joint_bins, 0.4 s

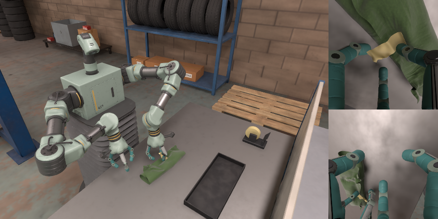R joints 87 40 -95 141 -149 111 93, 381 -151 67, 27 0 -96, -85 46 -24, 70, tips 0 -43 147, 38 22 147, -37 21 147. L joints 108 8 -127 109 -110 63 73, 454 26 24, 14 1 -99, 98 -14 14, 48, tips 0 33 147, 28 -16 146, -28 -16 146. Torso joints 307. Base. Camera 990 -604 854, -52 66 -54, 79 61 -1

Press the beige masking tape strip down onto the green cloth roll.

128 128 128 128 128 128 128 126 128 128 128 128 128 128 128 128 128 128 128 128 128 128 128 128 120 128 138 128 136 124 128 121 124 128 128 128 128 128
